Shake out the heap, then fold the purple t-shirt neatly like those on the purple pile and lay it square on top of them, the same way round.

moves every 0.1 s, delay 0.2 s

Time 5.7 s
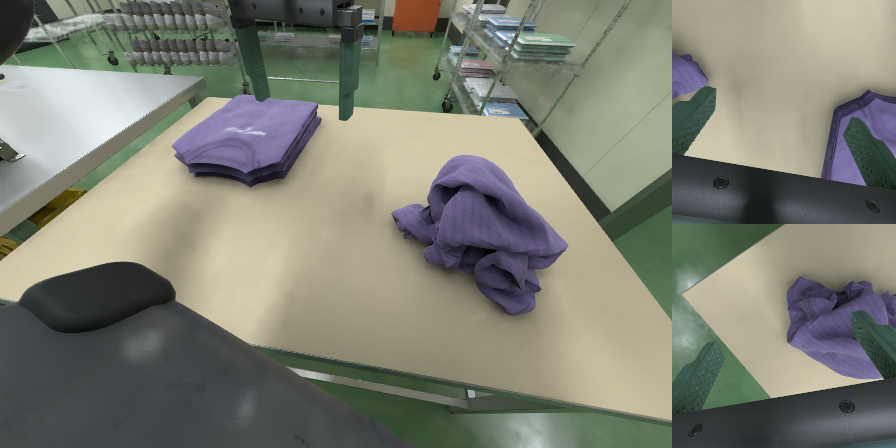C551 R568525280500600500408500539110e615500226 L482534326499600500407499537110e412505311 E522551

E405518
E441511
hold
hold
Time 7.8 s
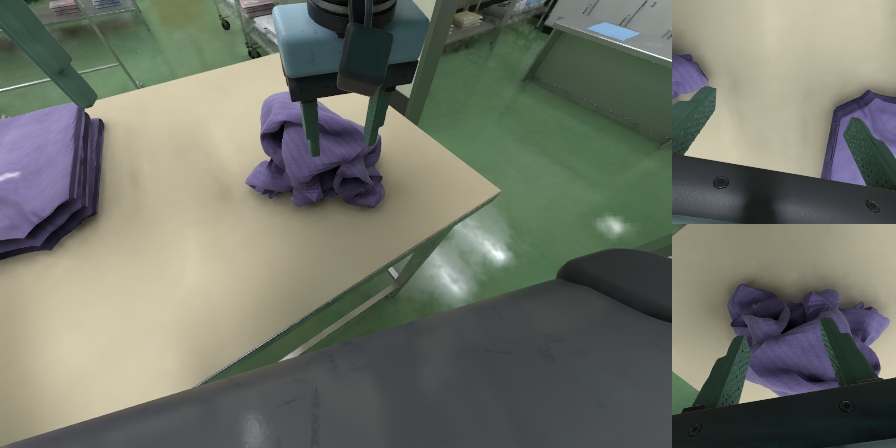C558 R501552310498599512403501475060e580504307 L429532298499600500403499474110e382503244 E485558

R479524498503500501500
R488515499
R496505500
hold
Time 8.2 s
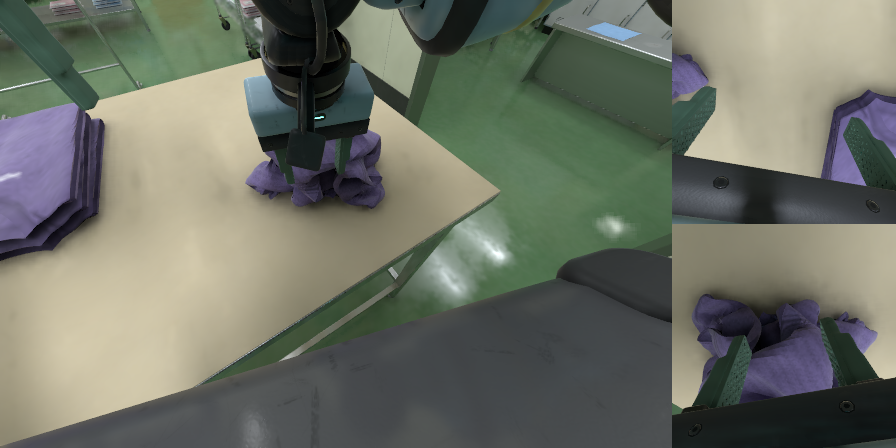C558 R492563310496599516403500475060e572506309 L429532298499600500403499474110e382503244 E485558

hold
R499506501504500501500
R497512503508499502500
R497515504510499503500
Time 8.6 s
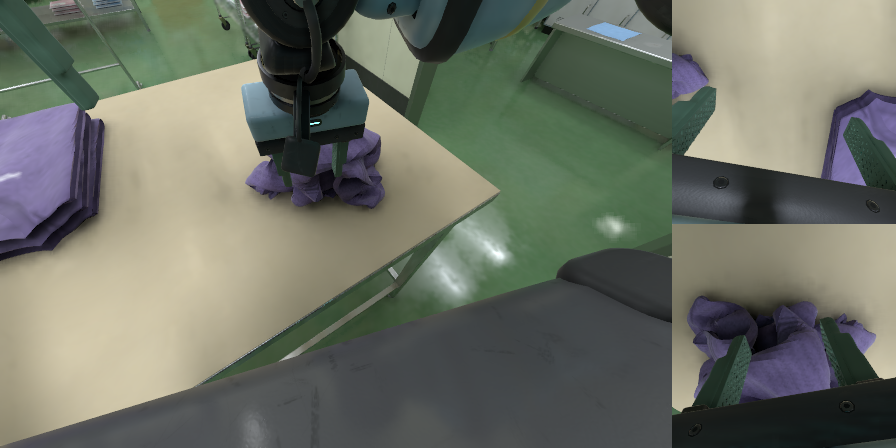C558 R492563310496598517403500475060e571507310 L429532298499600500403499474110e382503244 E485558

R497515505510500503500
R497514505509500503500
R497513505508500502500
R497514505506500502500
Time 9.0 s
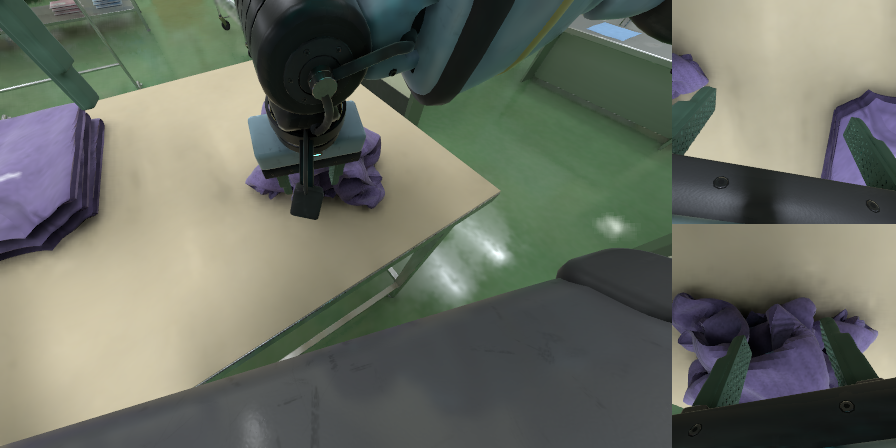C558 R490570312492595531403500474060e570508310 L429532298499600500403499474110e382503244 E485558

R498516506504500501500e496505502
R498516507e497505502
R497515508502500500500
R497511507503500501500
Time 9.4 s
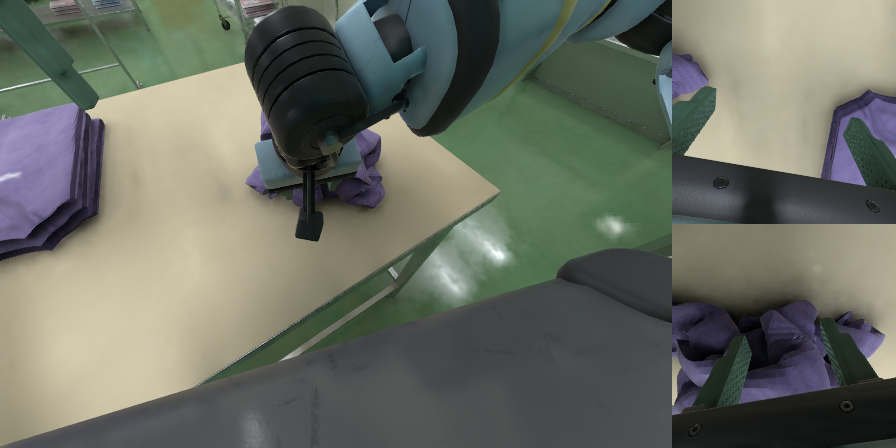C558 R489576314490592538403500474060e568510311 L429532298499600500403499474110e382503244 E485558

R498507505
R499504502
hold
hold
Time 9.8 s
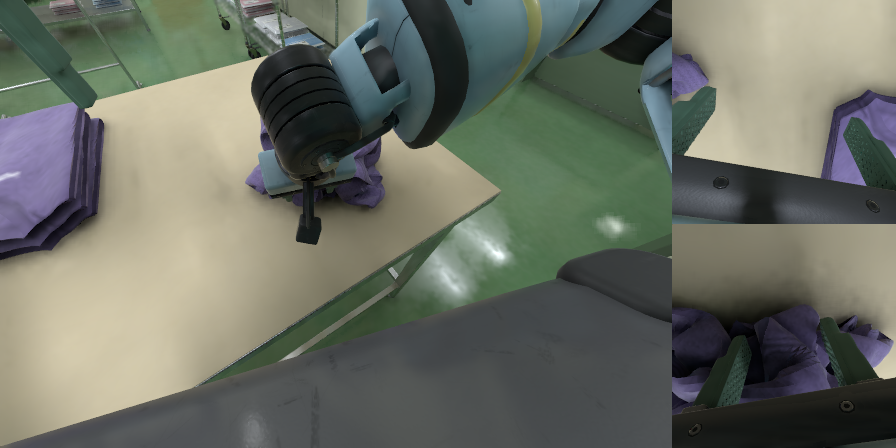C558 R488580317489591541403500474060e567512312 L429532298499600500403499474110e382503244 E485558

R500500499501500500470
hold
R500500500500500500500
hold
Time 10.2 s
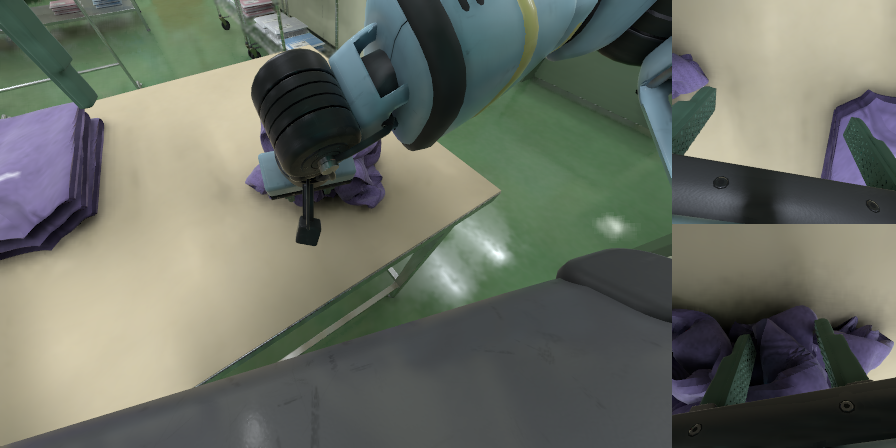C558 R488581316489590542403500474045e567512312 L429532298499600500403499474110e382503244 E485558

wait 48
R500500500500500500490
R500500500500500500490
R500500500500500500490
R500500500500500500490
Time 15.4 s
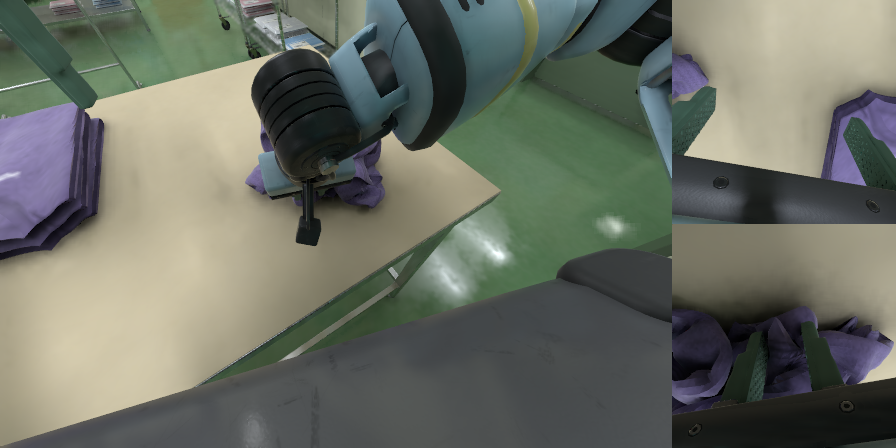C558 R488581317489590541403500474030e567512312 L429532298499600500403499474110e382503244 E485558

R500500500500500500490
R500500500500500500493
R500500500500500500494
hold
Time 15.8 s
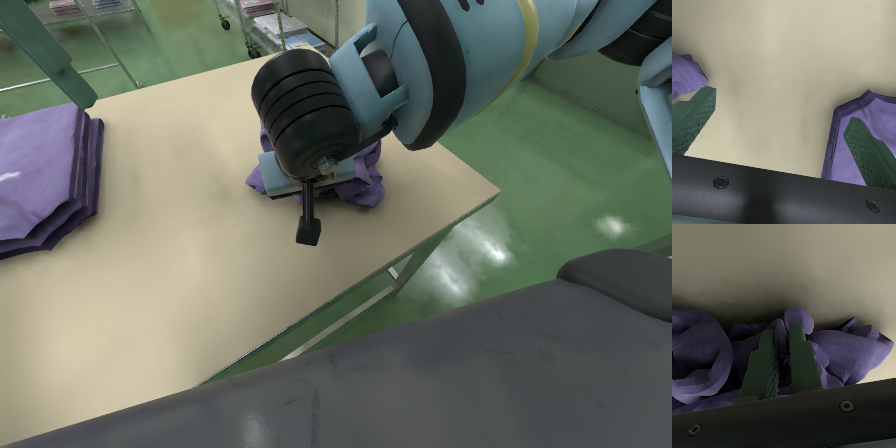C558 R488581317489590541403500474011e567512312 L429532298499600500403499474110e382503244 E485558

hold
hold
hold
R500500500500500500490
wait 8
R500489504503499501500
R500478507506498502500
R500473509507498502500
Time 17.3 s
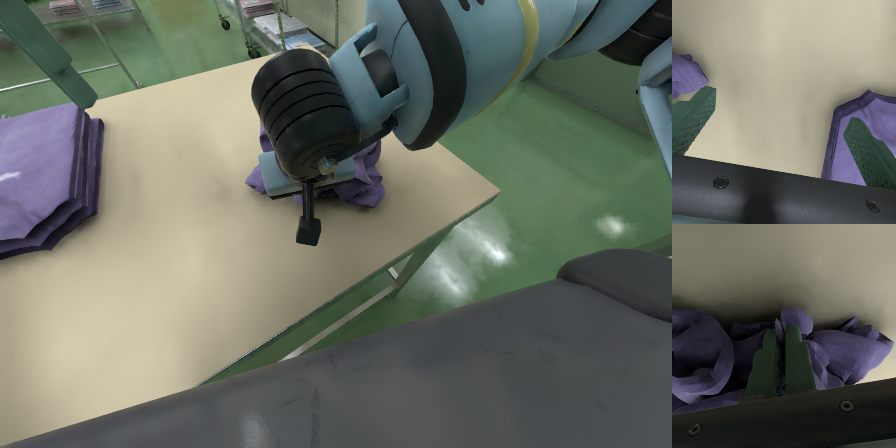C558 R488581317489590541403500474005e567512312 L429532298499600500403499474110e382503244 E485558

R500472509507499502500
R499472509507499502500
R499472510508498503500e507493496
R499472510508498503500e508497498
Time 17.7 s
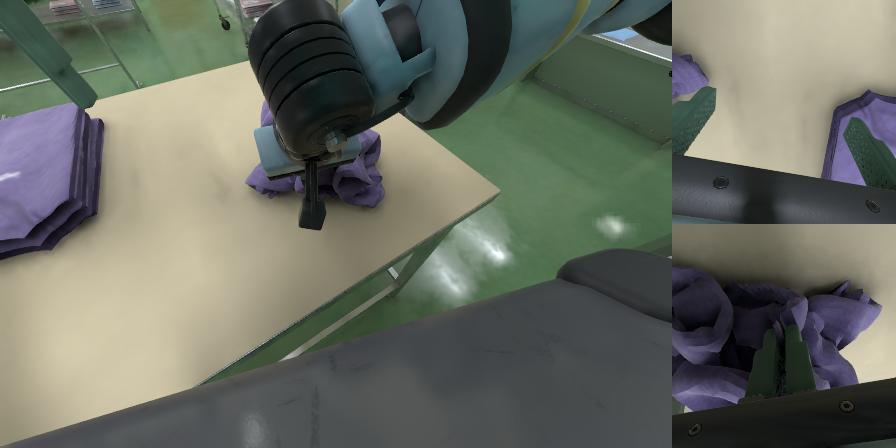C558 R488570320485586549404500472005e570507310 L429532298499600500403499474110e382503244 E485558

R499471510507498502500e507499499
R498471510507498502500e506503501
R499471510508498502500e506502500
R499470511508499503500
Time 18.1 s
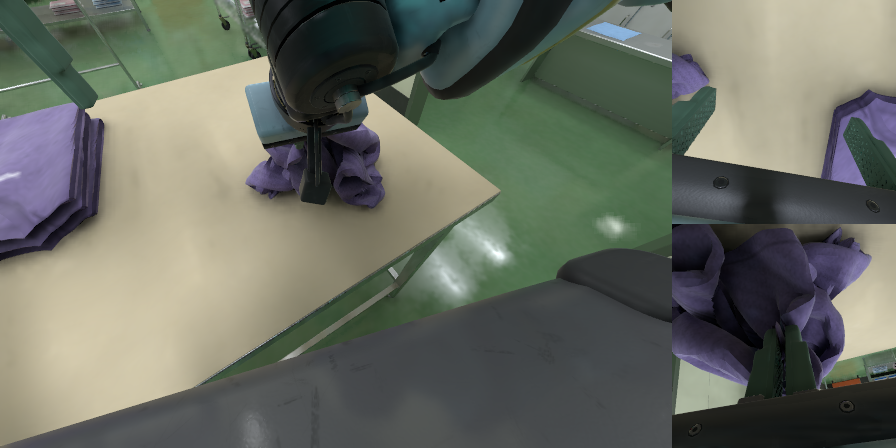C558 R488558324481579558405500469005e573505309 L429532298499600500403499474110e382503244 E485558

R498469511507498503500e506499499
R497468511508497503500e506503501
R498469511509496504500
R498468511509495505500
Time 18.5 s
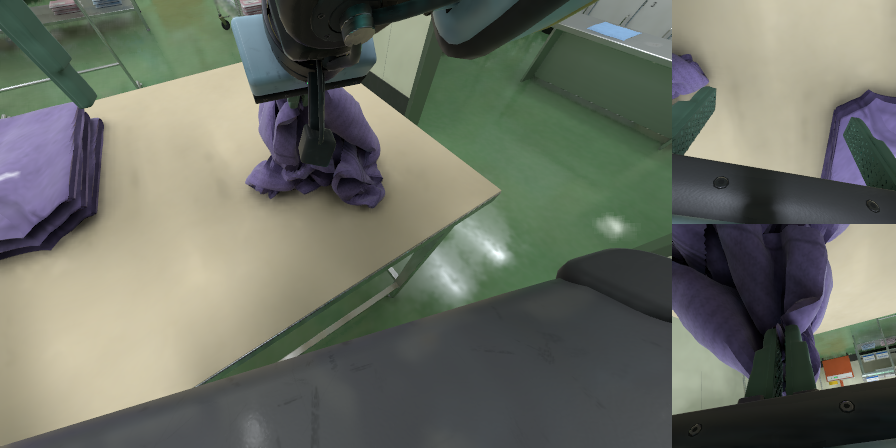C558 R487544329476572566406500466005e576505308 L429532298499600500403499474110e382503244 E485558

R497466511509495505500
R497466511509495505500e507505501
R497467512509495505500e506507502
R497467513509495505500e507501499
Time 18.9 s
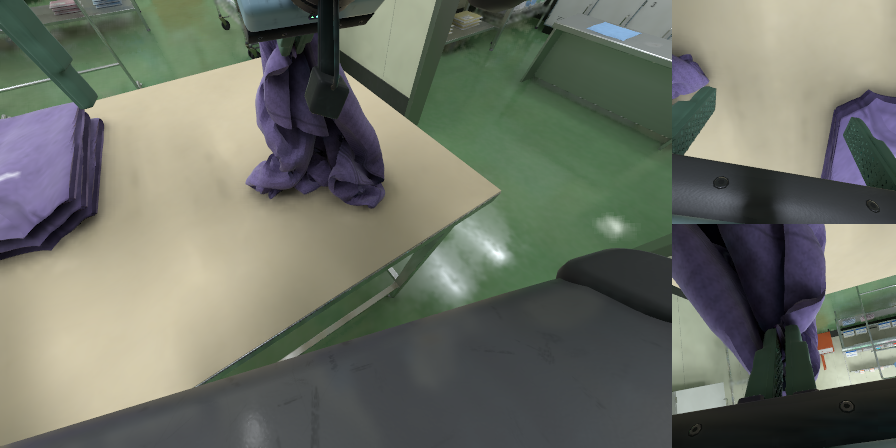C558 R486530334468561573408499460005e580504307 L429532298499600500403499474110e382503244 E485558

R497465512509495505500e507497497
R497464511509495505500
R497464512509495505500
R496463512509495505500
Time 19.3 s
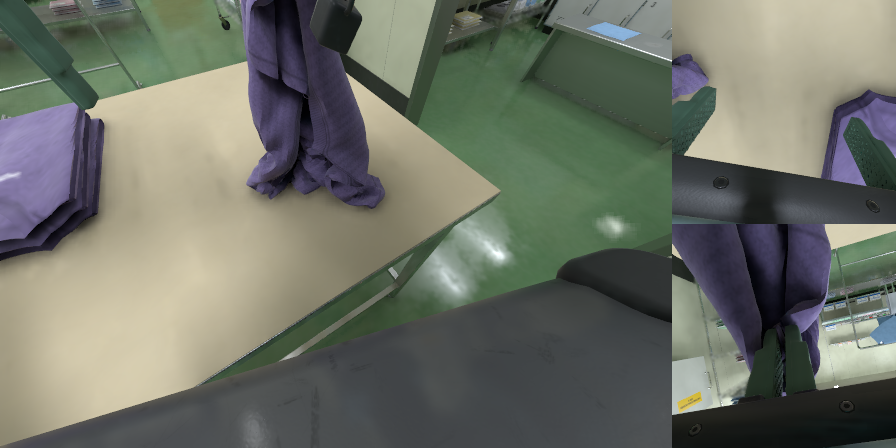C558 R485516339458548577412498453005e582506307 L429532298499600500403499474110e382503244 E485558

R496463513509495505500
R497463513509495505500
R497465512509496505500
R498478507506497503500e500502501
